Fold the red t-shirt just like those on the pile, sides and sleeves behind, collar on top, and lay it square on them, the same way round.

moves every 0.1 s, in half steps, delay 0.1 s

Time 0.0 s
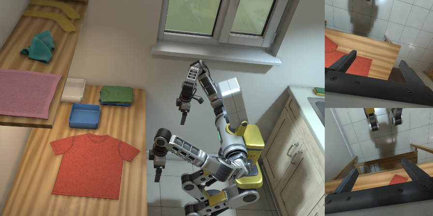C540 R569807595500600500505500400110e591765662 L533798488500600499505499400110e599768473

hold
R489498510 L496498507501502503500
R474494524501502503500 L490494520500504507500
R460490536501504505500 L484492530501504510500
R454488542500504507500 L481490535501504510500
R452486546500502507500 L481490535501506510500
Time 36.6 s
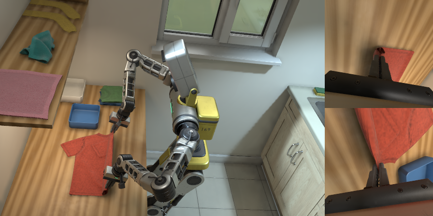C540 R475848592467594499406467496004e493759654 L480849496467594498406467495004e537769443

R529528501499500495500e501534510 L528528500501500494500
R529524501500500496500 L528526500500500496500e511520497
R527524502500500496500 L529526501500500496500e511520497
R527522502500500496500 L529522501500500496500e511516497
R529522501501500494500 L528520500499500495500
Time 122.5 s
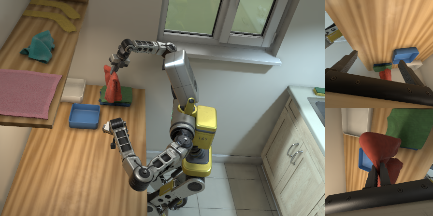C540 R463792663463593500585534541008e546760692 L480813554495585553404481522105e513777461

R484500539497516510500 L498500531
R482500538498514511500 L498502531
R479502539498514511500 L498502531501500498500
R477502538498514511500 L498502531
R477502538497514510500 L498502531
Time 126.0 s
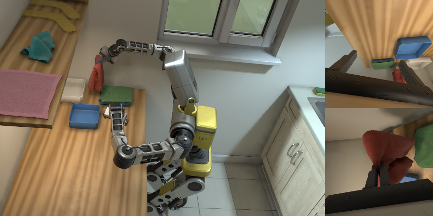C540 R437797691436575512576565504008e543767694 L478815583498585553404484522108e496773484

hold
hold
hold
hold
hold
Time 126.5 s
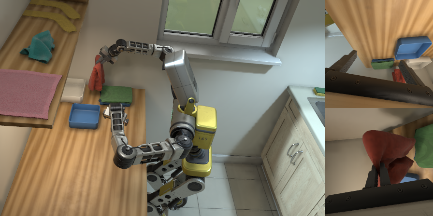C540 R437797691436575512576565504008e543767694 L478815583498585553404484522108e496773484

hold
hold
hold
hold
hold
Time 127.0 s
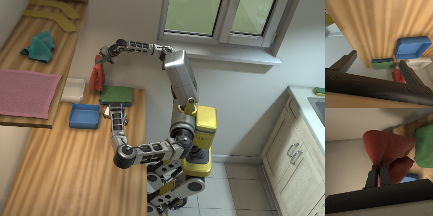C540 R437797691436575512576565504008e543767694 L478815583498585553404484522108e496773484

hold
hold
R510498492500500496500 L499500486500506504500
R519496481501500494500 L500500472501514510500
R523492474500500493500 L501500463502516513500
R524494475500502493500 L501500463502518513500
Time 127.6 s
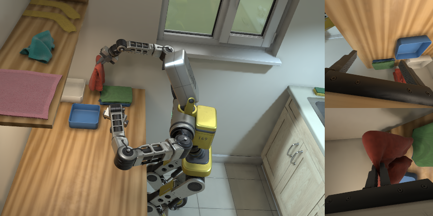C540 R440796688438577513578562504008e544766694 L478815579497585553406479528108e498774479

R524496475501502491500 L499500462499518513500
R525496473501500491500 L500500461501518514497
R526494469501500491500e502486497 L500500461501518514500
R527494470501500491500e505482496 L501500459501520514500
R527494470499500490500e504488498 L501500459501520514500
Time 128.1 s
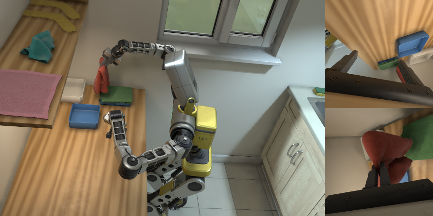C540 R446795681444582514583556504008e546763693 L478815568495584554416467543105e504777470

R527496470499500490500 L501500459501520514500
R528496468499500490500 L502498462500522516500
R528496468501500491500 L500498461500522516497
R529496466502500489500 L500500461501522517500
R528496465500500488500 L501500463501522517500
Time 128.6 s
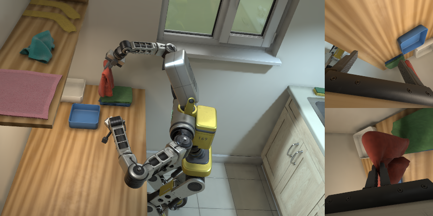C540 R453794674450586513587549504008e546761693 L479814559494583555429457557102e511779463

R528496465500500488500 L501500463501522517500
R531498465500500488500 L502500466500522516500
R531498465500500488500 L501500468501522517500
R530498462500500488500 L501500471501524517497
R530500462500500488500 L500500472500524519500
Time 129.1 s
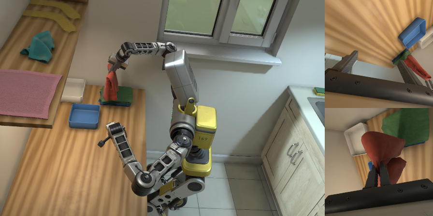C540 R462793664461591514592539505008e545758691 L479814548492581558452446569102e520782455

R530500462500500488500 L499500474502522520500
R532500463500502488500e496480488 L500498477504520521500
R531500460500502488500 L500498477503520523500
R531502460500500488500 L500500477503520523500
R530502462500500488500 L500502477503520523500
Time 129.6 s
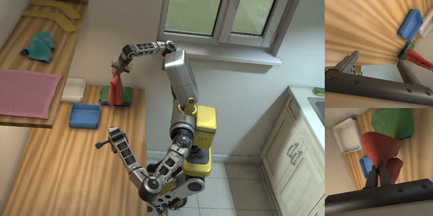C540 R470793653470594515595530504007e543754688 L479814542488579561479438576099e528784450

R531502460500500488500 L500500477503522523500
R532502458500500488500 L500500477503522523500
R532502458500500488500 L499502478504520524500
R531504460500500488500 L499502478504520524497
R529504459500500488500 L502502478503520523500
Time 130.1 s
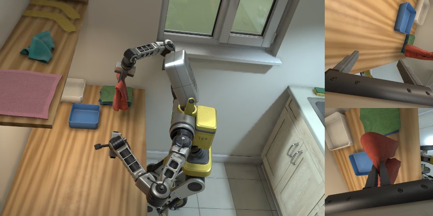C540 R478794644479597515598521504007e540751686 L479815536485574565504435576099e535785447

R530504457500500488500 L501502479503520523500
R530504457500500488500 L501502479504522524500
R529504459500500488500 L501502479504522524500
R529504459500500488500 L502502480504520524500
R529504459500500488500 L501502482503520523500
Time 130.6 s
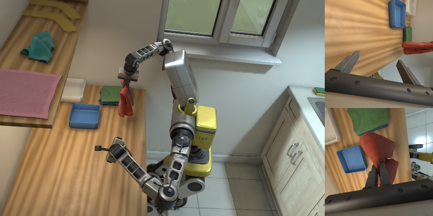C540 R487795632490598515599510504007e535747680 L479815530483568571535437569096e545785445

R529504459499500490500 L501502482503520523500
R527504458499500490500e487482476 L501504482503520523500
R527504458500500488500 L503504483503520523500
R526504460502500489500 L502504485503520523497
R525506462502500489500 L501504487503520523500
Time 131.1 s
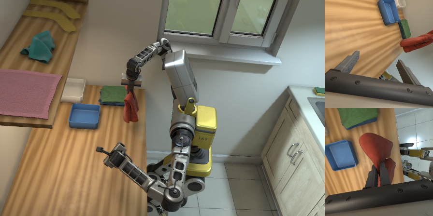C540 R494796621499599516600500504007e531743673 L480816525482563576560445559096e550785444

R525506462500500488500 L501504487503520523500
R525506462499500490500 L504504486503520523500
R525506462499500490500 L504506489504520521500
R523506462501500491500 L503506490504520521500
R523508462501500491500 L502504489504518521500
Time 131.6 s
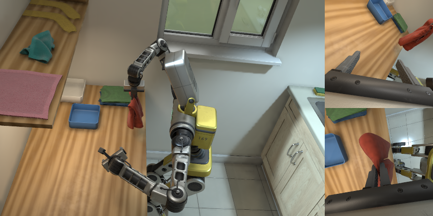C540 R501798610508598516600491504007e527741666 L481817522485557581579458545093e552785443

R522510464498500492500 L503504490504518521500
R522512464498500492500 L505506491502518520500
R521512466501500491500 L504506493502518520500
R519512465501500491500 L501504494502516520500
R518512466500500493500 L501504494502516520500
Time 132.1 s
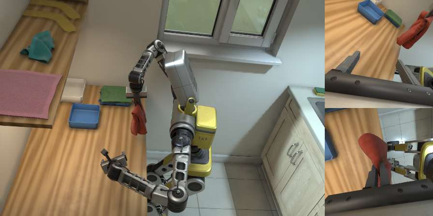C540 R507801601515597517599484504007e522741659 L482818520488552584592473529093e553785443

R518514466500500493500 L503506495503516518500
R519514469500500493500e493488468 L504506498503516518500
R517514468500500493500e500480465 L504504498503516518497
R516512470500500493500e499484467 L504504498502516515500
R515512472500500493500e491496472 L503506499502514515500
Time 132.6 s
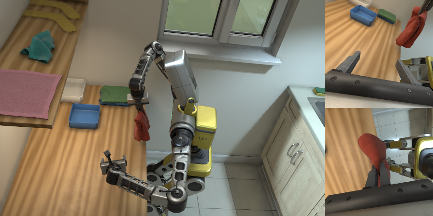C540 R512804592521596517597478504007e520738650 L482820519492549587598489515090e552785443

R514512473500500493500 L502506501502514515500
R514512476e493496473 L503504499501512514500
R509508485499500497500e500494481 L503502499502508508500
hold
L499500502500500500500
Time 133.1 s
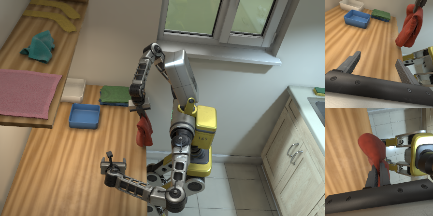C540 R515807587525595517596474504007e519737645 L483821519496546588600500504090e551785443

R500498500
L500500500
hold
hold
hold
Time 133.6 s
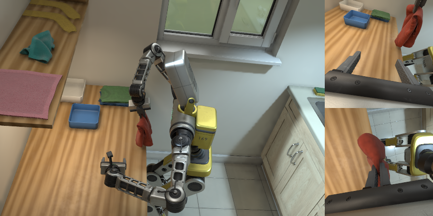C540 R515807586525595517596474504007e519737645 L483821519496547588600500505090e551785443

hold
hold
hold
hold
hold
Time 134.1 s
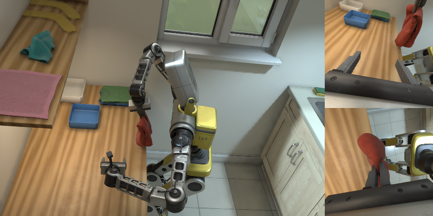C540 R515807587525595517596474505007e519737645 L483821519496547588600500505090e551785443

hold
hold
hold
hold
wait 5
R489506498501500498500
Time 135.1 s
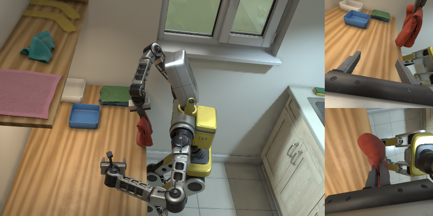C540 R515807587525595517596474505007e519737645 L483821519496547588600500505090e551785443

R480510498
R476514497
R473514498
R472516497501500498500
R472516497
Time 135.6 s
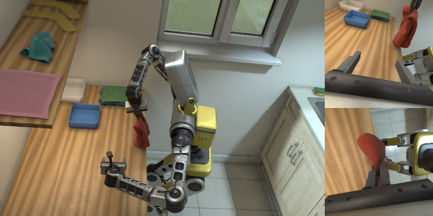C540 R510810586525595517596474504007e516739643 L483821519496547588600500505090e551785443

R472518497
R472518497498500499500
R470520496499500497500
R470520496
R469520498501500498500
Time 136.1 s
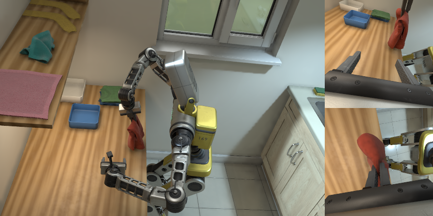C540 R501815585527595517596471504007e512745640 L483821519496547588600500505090e551785443

R469520498499500497500
R469522498500500496500
R469522498
R469524498
R469526498
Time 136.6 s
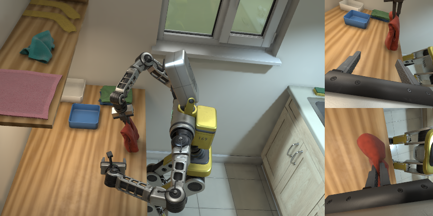C540 R494820584530594518595469504007e508749637 L483821519496547588600500505090e551785443

R469528498
R469530498
R471530499
R473530498
R472530497
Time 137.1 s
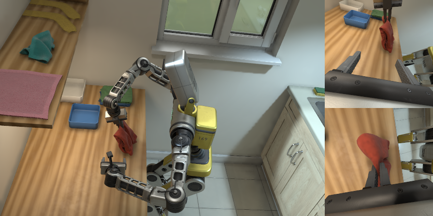C540 R485829584530594518595469504007e504757632 L483821519496547588600500505090e551785443

R472532497
R472532500
R472530500
R473530498
R475532499
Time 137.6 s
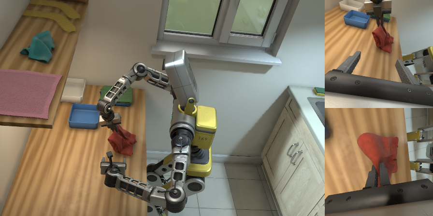C540 R477837583529594518595469504007e502764628 L483821519496547588600500505090e551785443

R476532497
R476530497
R476528497
R476530497499500502500
R478530498
